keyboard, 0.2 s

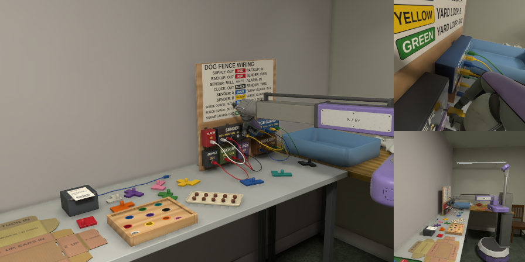R 250 456 1859, -29 87 40, 84 3 54, 0, tips 16 38 121, 16 60 122, 7 32 71, -8 29 65, -17 31 58. Base. Camera 626, -1 22 97, 100 3 0

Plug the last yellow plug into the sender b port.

> a2 w1 e1 thumb 1 4 -2 index 1 -3 -2
